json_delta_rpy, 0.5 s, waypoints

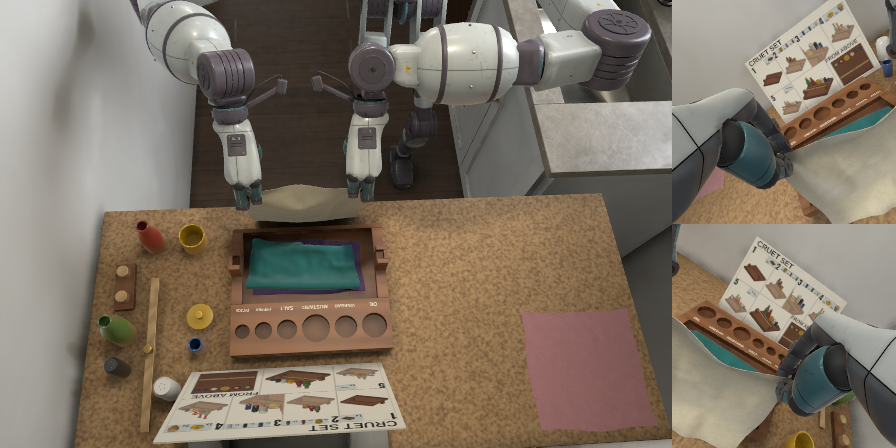R 711 -428 239, 9 2 -100, 100 4 9, 0, tips 21 51 150, 29 69 153, 6 68 152. L 703 -214 246, 9 1 -100, -100 -2 -9, 0, tips 21 -50 152, 30 -67 155, 6 -65 153. Base. Camera 1214 -303 1214, -40 4 -91, 3 100 3

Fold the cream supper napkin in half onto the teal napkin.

{"right": {"position": {"x": 56.0, "y": 1.6, "z": -0.7}, "rotation": {"roll": -0.6, "pitch": -0.9, "yaw": 0.5}, "thumb": {"thumb_x": 0.8, "thumb_y": 2.1, "thumb_z": -1.1}, "index": {"index_x": -0.1, "index_y": -3.6, "index_z": -1.2}}, "left": {"position": {"x": 55.2, "y": 1.3, "z": -1.3}, "rotation": {"roll": 0.3, "pitch": -0.8, "yaw": -0.5}, "thumb": {"thumb_x": 1.0, "thumb_y": -4.7, "thumb_z": -1.3}, "index": {"index_x": 0.4, "index_y": 3.9, "index_z": -2.3}, "middle": {"middle_x": 0.1, "middle_y": 0.7, "middle_z": -0.8}}, "base": {"forward": -0.7, "left": 0.0, "turn_left": 0.0}}
